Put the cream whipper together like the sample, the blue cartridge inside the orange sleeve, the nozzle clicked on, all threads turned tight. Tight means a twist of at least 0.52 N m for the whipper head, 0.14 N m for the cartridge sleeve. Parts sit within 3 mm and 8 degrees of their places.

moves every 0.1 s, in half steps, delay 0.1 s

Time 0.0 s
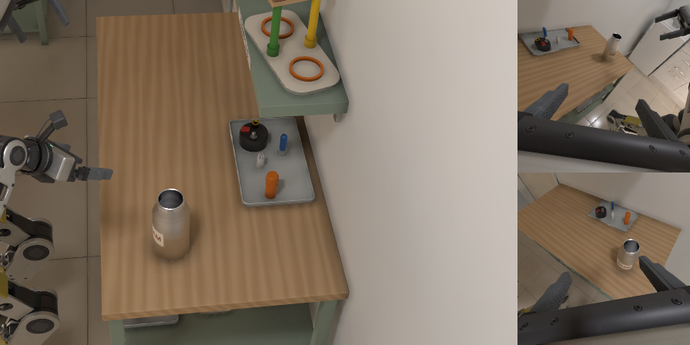C548 R432794515553566554578488438110e380792426 L395795615557554438432488428110e344830673

hold
B500500496
B500500486
B500500472
L501500498 B499500458
R500500497 B499500447
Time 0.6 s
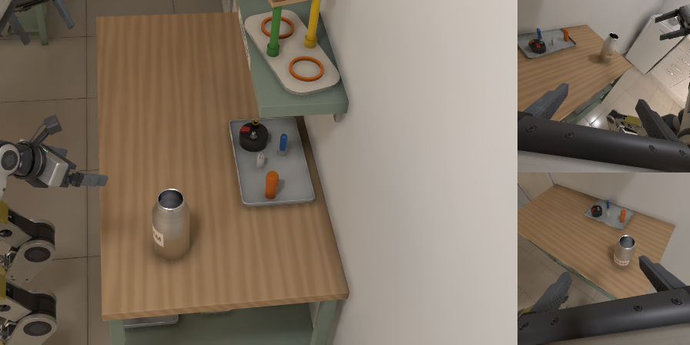C548 R430794509556566551574488434110e375792424 L398795611553554434428487432110e349830673

B499500438
B499500431
B499500426
B499500425
B499500427
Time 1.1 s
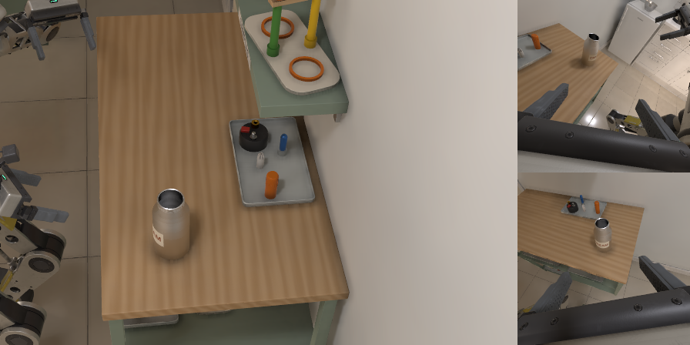C548 R416794488567566535555488417110e343792419 L411795595535554423413488452110e377830667

B500500432
B500500440
B499500450
B499500461
B500500474
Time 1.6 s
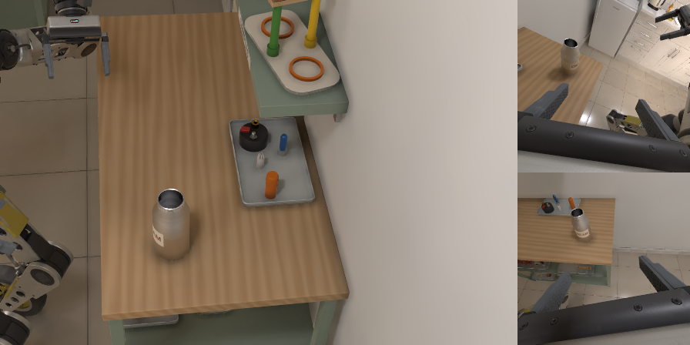C548 R400794472573566519535488407110e311792422 L419795577517554417405487473110e404830655

R502500501 B500500488
L500500503
hold
L500500500
hold
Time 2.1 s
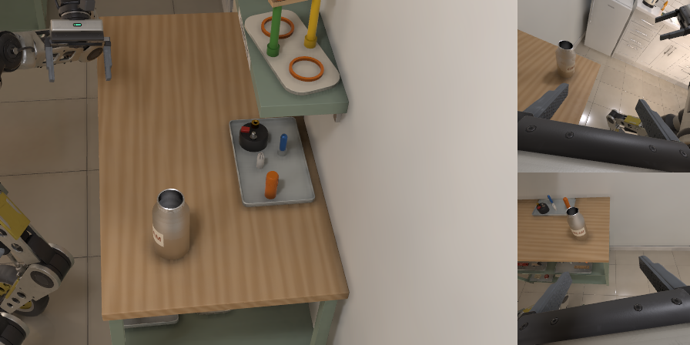C548 R397794470574566517532488406110e305792424 L420795575514554417404488476110e409830651

hold
hold
R512502501501498498500 L520500502502492501488
R526502501502498497500 L541500505503482502500
R538504502503496495500 L563500506503474502500
R543504502505494494500 L577500509502468504500
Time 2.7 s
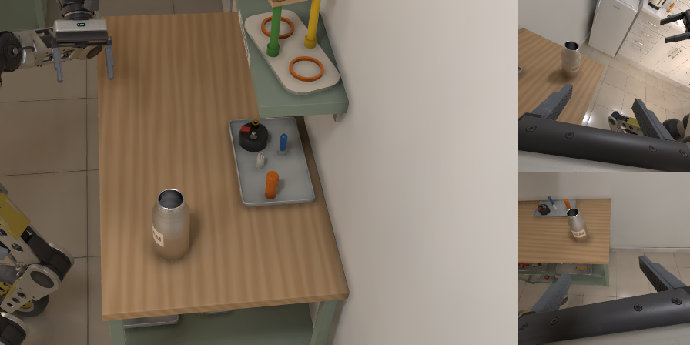C548 R400794470574565518533489406110e308793422 L424795575519555418406487470098e408829653

R551506505507494493500 L583502511504466505500
R559508508509494491500 L585502512505464503500
R559512513510492490500 L587506513505462503500
R559516518510492490500 L584510513505462503500
R556518525510494490500 L580514516505464503500
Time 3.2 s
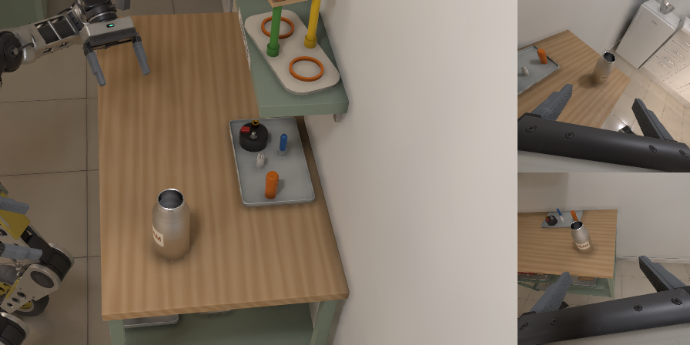C548 R414796472577558527538493408110e320799420 L446795578541559430420485441098e407820658

R551522532509494491500 L577518516505464503500
R545526537509494491500 L574522516504462505500
R539530538509494491500 L572526517504462505500e503456507
R535532540507494493500 L570532519505462503500e524492488
R534534542503494495500 L568538519505464503500
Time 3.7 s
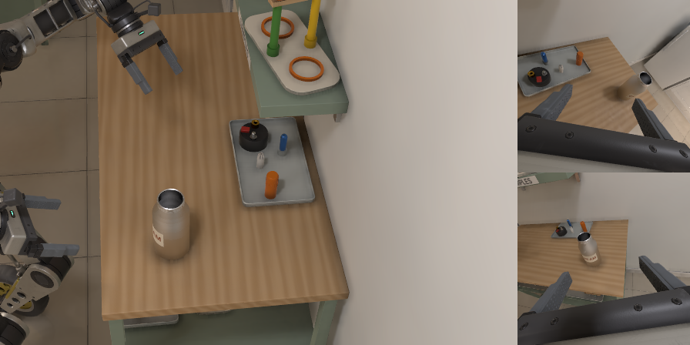C548 R427803481579549536543497410110e333807420 L467801583558564450446485417098e406806662

R535536540503496495500 L564542521505464503500
R534538539503498495500 L561546522505462503500
R532538538505496496500 L556552521505462503500
R533538536505496496500 L555556522505464503500
R533538536502498497500e536530518 L553558526505464503500
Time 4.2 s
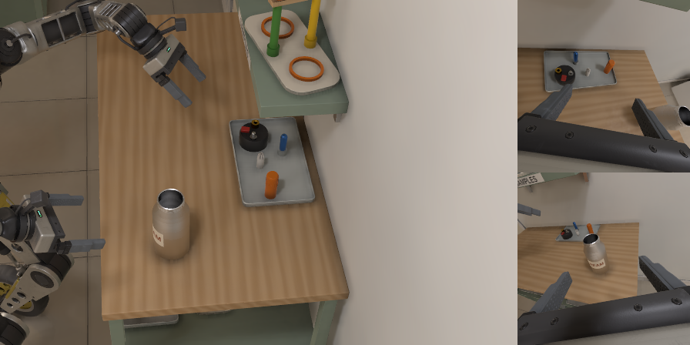C548 R436813492580544542547499412110e345817423 L484813588569568475478488403098e414813655

R533540536501498498500 L550560526504464505500
R534540534502498497500 L550562526504464505500
R537540534502498497500 L551562525506464505500
R535540533502498497500 L550560523506464505500
R534540534502496497500 L549560525505464503500
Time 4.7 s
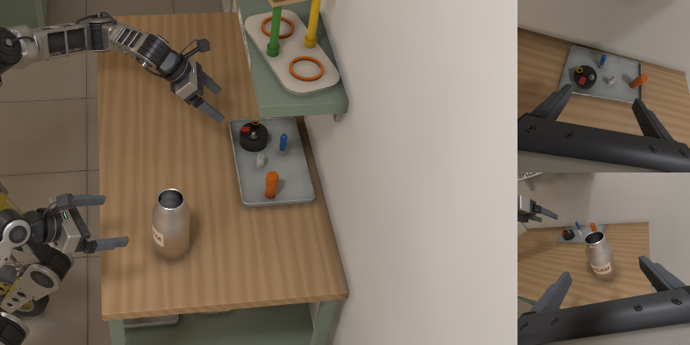C548 R446823502580541544549500413110e354826429 L498829595569572502512492401098e421821646

R531538532 L549560525505464503500
R529534528501498498500 L547562524505464503500e526514457
R525530523 L544556521505466503500e527498463
R522524518501500498500 L538550520505470503500e528484468
R517516514 L530538517503476502500e520486475
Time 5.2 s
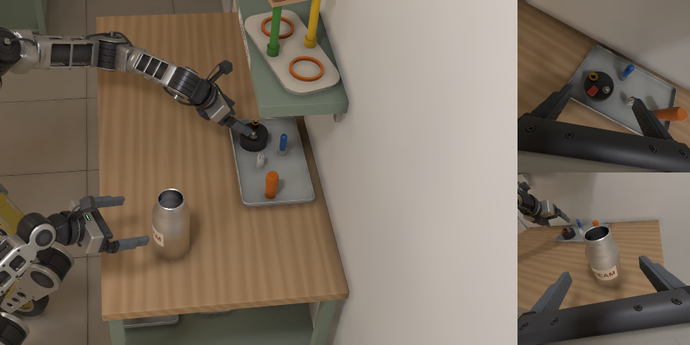C548 R454833510579539547551500414110e361834437 L511846602561574528544498410098e427825635

R512514511501498498500 L521526512502484501500e516488482
L509512504500492500500e509490491
R500502503
L500500500
hold
